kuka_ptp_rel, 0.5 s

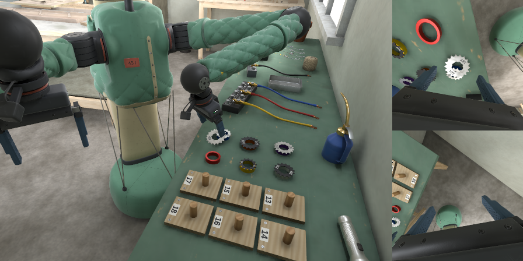R joints 91 52 -65 94 -88 116 -138, 799 -372 242, 0 0 -100, 0 -100 0, 110. L joints 108 32 -104 115 101 -100 -2, 651 88 68, -6 35 -94, -99 -15 1, 94. Torso joints 517. Camera 1276 -301 562, -73 38 -57, 46 89 1

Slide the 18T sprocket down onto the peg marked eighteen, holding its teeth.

R: PTP_REL {A1 -0.06, A2 0.08, A3 0.01, A4 0.06, A5 -0.01, A6 -0.06, A7 -0.02}
L: PTP_REL {A1 -2.33, A2 1.42, A3 -1.63, A4 1.22, A5 -3.40, A6 1.82, A7 -0.12}
